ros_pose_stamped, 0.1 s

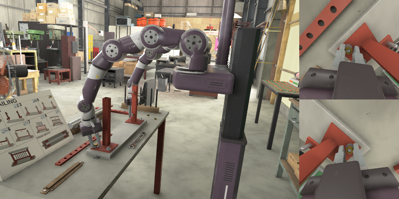R 479 -270 46, -11 26 -96, 71 -65 -26, 23. L 484 202 46, -8 -27 -96, -78 -58 22, 22. Base. Camera -32 1077 527, 27 -93 -24, -96 -29 5
right_pose: {position: {x: 0.4789, y: -0.2702, z: 0.0455}, orientation: {x: -0.910, y: -0.390, z: -0.002, w: 0.142}}
right_gripper: {position: 0.0228}
left_pose: {position: {x: 0.4837, y: 0.2023, z: 0.0457}, orientation: {x: 0.890, y: -0.434, z: 0.024, w: 0.138}}
left_gripper: {position: 0.0221}
base: {forward: 0.0000, left: 0.0000, turn_left: 0.000}

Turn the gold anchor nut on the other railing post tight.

right_pose: {position: {x: 0.4786, y: -0.2705, z: 0.0465}, orientation: {x: -0.782, y: -0.607, z: -0.036, w: 0.135}}
left_pose: {position: {x: 0.4840, y: 0.2028, z: 0.0457}, orientation: {x: 0.971, y: -0.197, z: -0.013, w: 0.137}}
base: {forward: 0.0001, left: 0.0000, turn_left: 0.000}
